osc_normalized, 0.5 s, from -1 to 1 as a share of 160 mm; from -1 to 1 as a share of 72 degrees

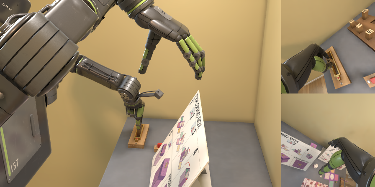R 418 81 1259, 0 0 -100, 100 0 0, 96, tips 15 -12 123, 21 106 124, 4 106 125, -13 107 122, -28 104 102. L 245 598 854, -1 0 -100, 4 -100 0, 3, tips 15 -34 124, 16 -61 125, 7 -45 63, -10 -42 56, -22 -42 51. Base. Camera 494 -648 1504, -17 91 -38, 98 18 -2

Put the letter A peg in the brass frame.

[0.000, 0.000, 0.000, 0.000, 0.000, 0.000, -1.00, 0.000, 0.000, 0.000, 0.000, 0.000, 0.000, 0.000, 0.000, 0.000, 0.000, 0.000, 0.000, 0.000, 0.000, 0.000, 0.004, 0.000, -0.038, 0.000, 0.000, 0.000, 0.71, -0.007, 0.118, 0.020, -0.019, -0.107, 0.020, 0.000, 0.013, 0.019, 0.003, 0.003, 0.020, 0.003, 0.010, 0.011, 0.000, 0.000, 0.000]
